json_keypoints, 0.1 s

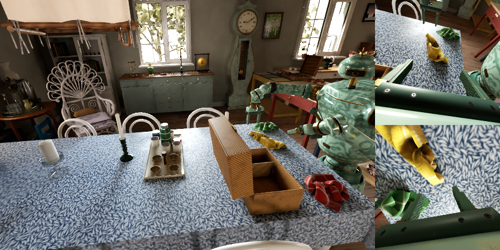R 591 -216 108, 0 -1 -100, 100 9 0, 67. L 508 158 223, 1 -82 -57, -100 -1 -1, 110. Base. Camera 1156 922 683, -6 -90 -44, -100 9 -3
{"right": {"points": [591.4, -215.1, 228.4, 547.5, -219.8, 108.6, 634.5, -212.2, 108.3]}, "left": {"points": [506.7, 256.4, 292.2, 443.2, 157.4, 223.0, 573.2, 158.9, 223.7]}, "base": [0.0, 0.0, 0.000]}

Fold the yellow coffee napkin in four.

{"right": {"points": [592.4, -215.3, 184.5, 564.9, -219.1, 64.4, 620.4, -211.4, 64.5]}, "left": {"points": [506.5, 256.5, 292.1, 443.0, 157.5, 222.9, 573.0, 158.9, 223.6]}, "base": [0.0, 0.1, 0.000]}
